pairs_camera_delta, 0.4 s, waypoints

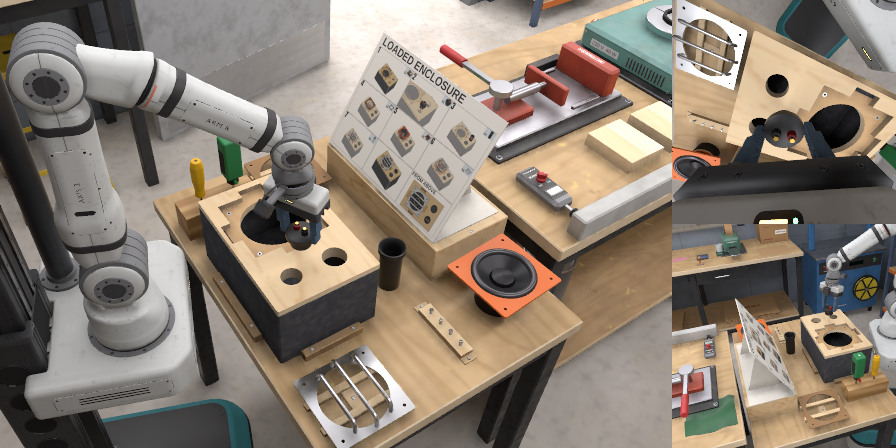R -67 12 1259, 3 64 77, -87 -36 33, 56. Base. Camera 1143, 2 -71 -70

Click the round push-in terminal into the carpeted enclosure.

position x=-18 y=+51 z=-12 rotation rx=-0.8 ry=+9.2 rz=+9.3 grip=-12 | base forward=+0 left=+0 turn_left=+0.0
